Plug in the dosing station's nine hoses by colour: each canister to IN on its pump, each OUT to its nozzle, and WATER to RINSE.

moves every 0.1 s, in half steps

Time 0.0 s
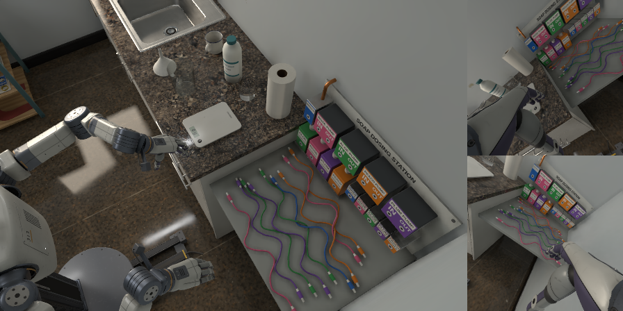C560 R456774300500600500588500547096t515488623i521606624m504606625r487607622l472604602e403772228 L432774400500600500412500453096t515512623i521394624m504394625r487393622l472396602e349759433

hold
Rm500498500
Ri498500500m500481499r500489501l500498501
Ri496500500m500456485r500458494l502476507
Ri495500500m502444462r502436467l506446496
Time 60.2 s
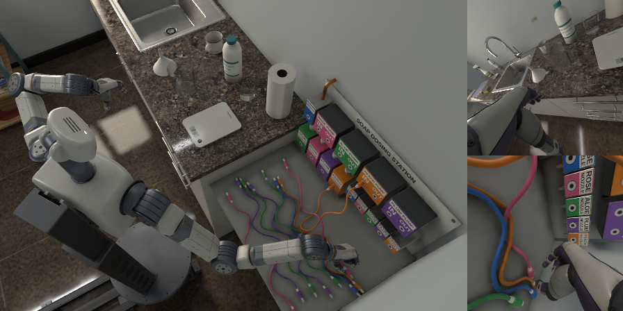C560 R592833317537576446582500558016t515525624i515569625m507543575r490540567l479540559e479822324 L368777473500600500454500411096t515512623i521394624m504394625r487393622l472396602e282758476

R499500501500500500500
hold
hold
hold
R503512503507500504500
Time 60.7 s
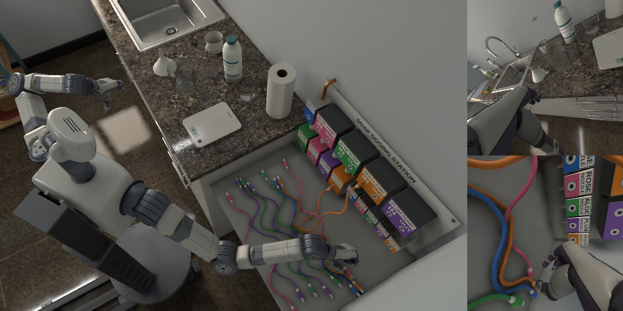C560 R592833317537576446582500558016t515525624i515569625m507543575r490540567l479540559e479822324 L368777473500600500454500411096t515512623i521394624m504394625r487393622l472396602e282758476

R506522505512502508500
R506526505
R504524504
R504518504
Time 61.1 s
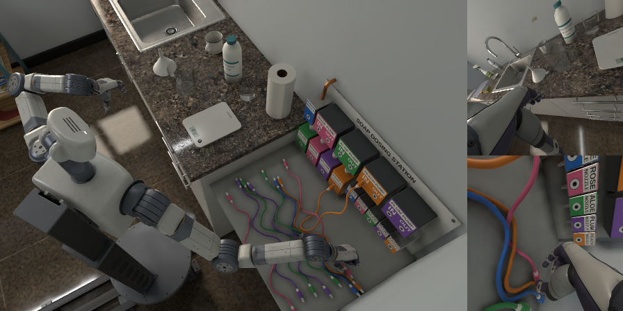C560 R593838318534580450582500557016t515525624i515569625m507543575r490540567l479540559e480822326 L368777473500600500454500411096t515512623i521394624m504394625r487393622l472396602e282758476

R509506505e505498512
R512500508
R510502509
R507504507
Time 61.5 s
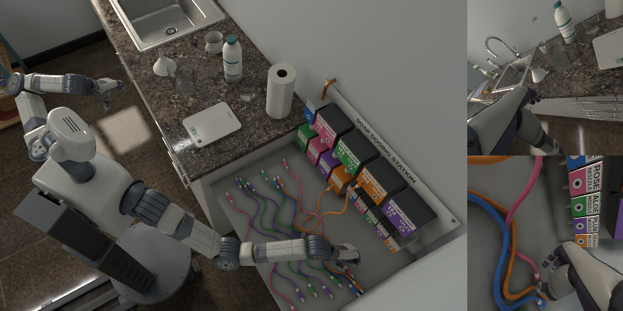C560 R595839320534580450582500557016t515525624i515569625m507543575r490540567l479540559e482821328 L368777473500600500454500411096t515512623i521394624m504394625r487393622l472396602e282757476

R503506503
R501508499
R500510500
hold
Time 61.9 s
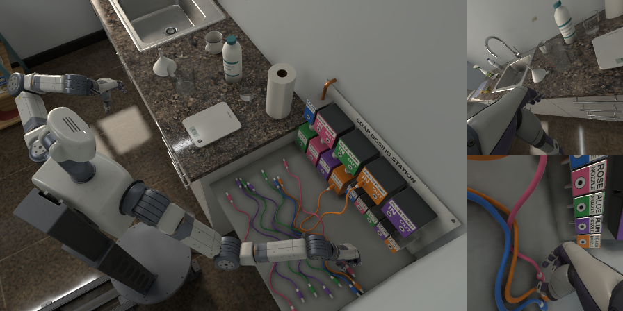C560 R595840320534580450582500557016t515525624i515569625m507543575r490540567l479540559e482821328 L368777473500600500454500411096t515512623i521394624m504394625r487393622l472396602e282757476

hold
R500500500
hold
hold
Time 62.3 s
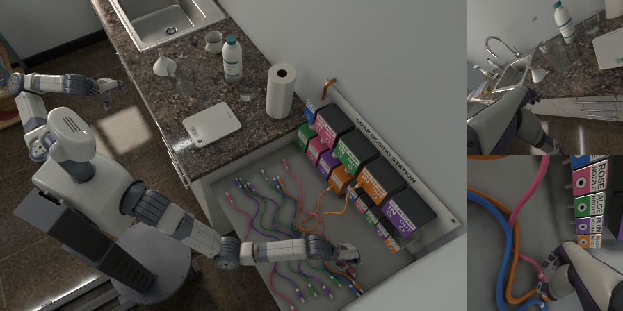C560 R595841320534580450582500557016t515525624i515569625m507543575r490540567l479540559e481821328 L368777473500600500454500411096t515512623i521394624m504394625r487393622l472396602e282757476

hold
hold
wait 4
R497500497500498500500t500504500i499496500
R493500496499496499500
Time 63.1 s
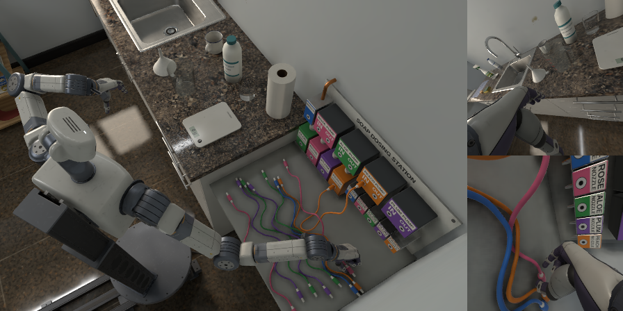C560 R595841320535580450582500558013t515527624i515567625m507543575r490540567l479540559e481821328 L368777473500600500454500411096t515512623i521394624m504394625r487393622l472396602e282757476

R491502495499494499500t500504500i500496500
R493502496t500504500i500496500
R496502499500496500500i500496500
R497500500t500503500i500496500
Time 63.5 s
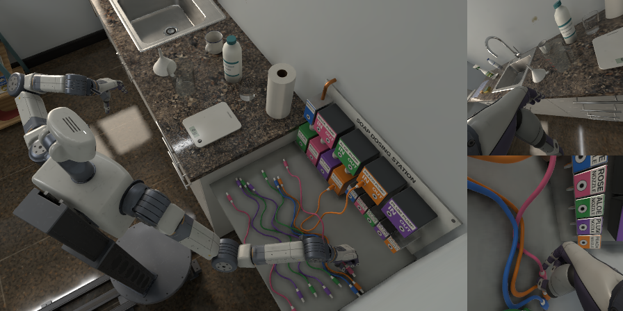C560 R594841319537579451580500560007t515531624i515563625m507543575r490540567l479540559e480822327 L368777473500600500454500411096t515512623i521394624m504394625r487393622l472396602e282757476

Rt500503500i501496500
Rt500504500i501496500
Rt500499500i500499500
R500496500t501508497i501491497m500500498r500500498l500500499
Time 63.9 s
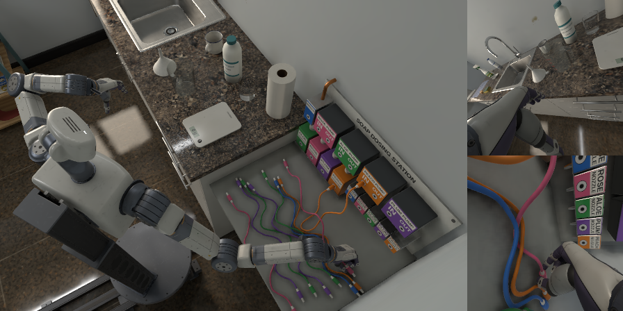C560 R593841319537579451580500560005t515532625i516561626m507543575r490540567l479540559e479823326 L368777473500600500454500411096t515512623i521394624m504394625r487393622l472396602e282757476

R500476500t502518494i503482493m500500497r500500497l500500497
R495452503500496497500t503525490i504477490
R477436514500480494500m500500497r500500497
R458436526497462492500i503477490m500500497r500500497l501501498
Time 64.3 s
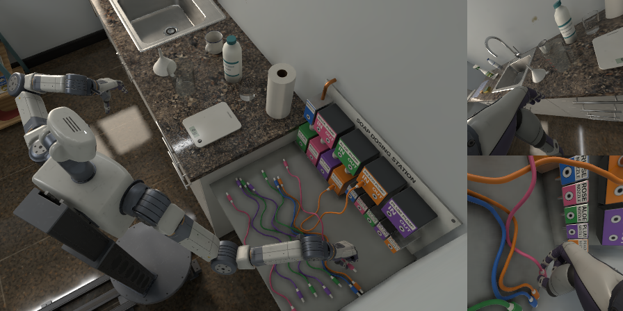C560 R591831321543578454574498567001t515536623i521559625m507544571r490540563l479540557e479822324 L368777473500600500454500411096t515512623i521394624m504394625r487393622l472396602e282757476

R449446530495450490500i500476489m500500497l501501498
R449460530494446489500t505521492m500500497r500500497l501501498
R454470531492444491500t505522491m500500497r500500497l500500498
R458478532491442492500e478502470
